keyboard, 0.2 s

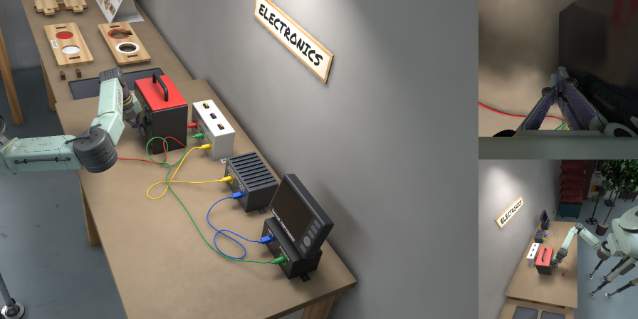R -254 1102 1378, 30 94 14, 84 -33 43, 0. Base. Camera 1146, 7 66 75, 100 -10 0

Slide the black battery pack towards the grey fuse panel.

> a31 r9 s14 k2 q2 j3 B 1 0 0.0
